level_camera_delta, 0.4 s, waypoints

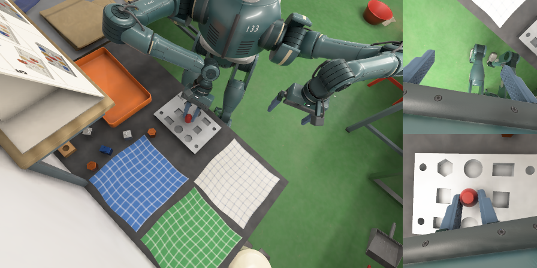R 71 742 359, -23 87 -44, -88 0 47, 27. L 379 563 304, 0 100 0, -94 0 33, 110. Base. Camera 800, 15 92 36, 99 -16 0

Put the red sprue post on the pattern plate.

R500506500500500500494 B500500500
